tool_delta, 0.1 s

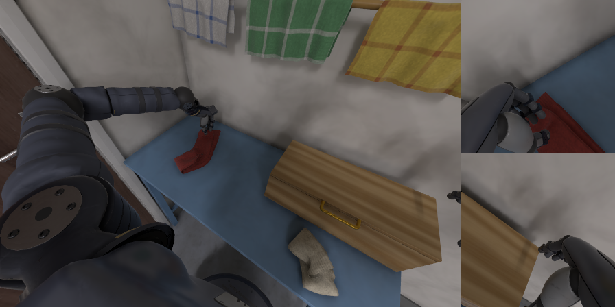R 470 352 140, 0 100 0, 57 0 82, 96, tips 15 -12 123, 21 106 124, 4 106 125, -13 107 122, -28 104 102. L -103 508 598, -3 100 -6, -43 -6 -90, 16, tips 15 -31 124, 21 -63 125, 4 -62 125, -13 -63 122, -27 -65 109. Base. Head 35 48. Camera 585, 0 74 67, 100 0 0

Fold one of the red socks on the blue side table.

L495489500505500491501t500500500i500499499m500500500r500499500l500500500 B500500500
